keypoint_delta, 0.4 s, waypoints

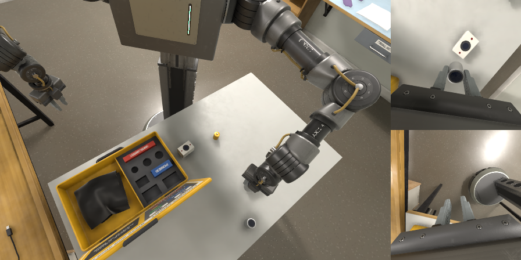R -506 726 483, 0 100 0, 40 0 92, 24. L 286 765 171, 1 100 0, 76 -1 -65, 35. Camera 875, 8 88 47, 100 -9 0

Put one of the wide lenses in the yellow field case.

R500500500 L358485576471500524526499481
